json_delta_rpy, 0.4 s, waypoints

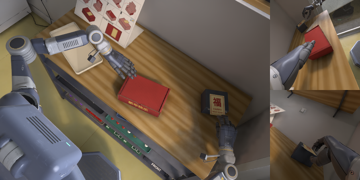R 670 -350 906, 69 44 -57, 48 31 82, 25, tips 15 27 124, 24 67 126, 6 67 125, -10 40 66, -22 39 60. L 519 197 928, -9 2 -100, -39 92 5, 29, tips 56 -104 75, 27 -143 97, 4 -153 102, -18 -145 98, -40 -123 85. Base. Camera 104 -196 1889, 38 23 -89, 65 -76 8

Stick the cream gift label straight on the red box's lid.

{"right": {"position": {"x": 28.8, "y": 20.5, "z": -2.4}, "grip": 0.12, "thumb": {"thumb_x": 0.1, "thumb_y": 10.1, "thumb_z": -2.2}, "index": {"index_x": -1.2, "index_y": -6.8, "index_z": -1.1}, "middle": {"middle_x": 0.0, "middle_y": -5.6, "middle_z": -1.1}, "ring": {"ring_x": 0.0, "ring_y": 0.0, "ring_z": -1.1}, "little": {"little_x": 0.4, "little_y": -0.1, "little_z": -0.8}}, "left": {"position": {"x": 0.0, "y": -0.1, "z": 0.0}, "grip": 0.30, "thumb": {"thumb_x": -0.1, "thumb_y": -0.3, "thumb_z": 0.2}, "index": {"index_x": 0.1, "index_y": 0.0, "index_z": -0.1}, "middle": {"middle_x": 0.1, "middle_y": -0.1, "middle_z": -0.2}, "ring": {"ring_x": 0.1, "ring_y": 0.1, "ring_z": -0.6}, "little": {"little_x": 0.1, "little_y": 0.0, "little_z": 0.0}}, "base": {"forward": 0.0, "left": 0.1, "turn_left": 0.0}}
